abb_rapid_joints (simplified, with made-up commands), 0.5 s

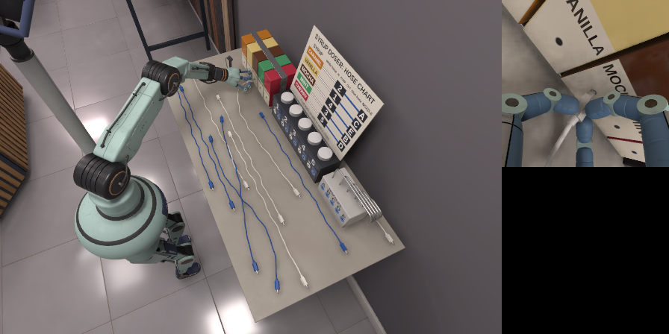R joints -42 69 61 85 -38 1, 681 436 51, 86 -2 -52, 23 -88 42, 12, tips 0 -16 132, 8 4 129, -15 7 133. Torso joints 318. Base. Camera 246 -564 1086, 20 45 -87, 91 -41 -1
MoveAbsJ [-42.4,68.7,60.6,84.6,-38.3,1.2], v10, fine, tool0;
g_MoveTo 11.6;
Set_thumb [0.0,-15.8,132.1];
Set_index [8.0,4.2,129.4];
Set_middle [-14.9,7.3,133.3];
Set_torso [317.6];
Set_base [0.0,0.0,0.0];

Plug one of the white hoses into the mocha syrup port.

MoveAbsJ [-42.4,69.8,60.5,78.4,-40.2,6.7], v50, fine, tool0;
g_MoveTo 0.0;
Set_thumb [0.0,-8.3,127.6];
Set_index [3.5,2.5,126.5];
Set_middle [-4.6,0.2,126.2];
Set_base [0.1,0.0,0.0];
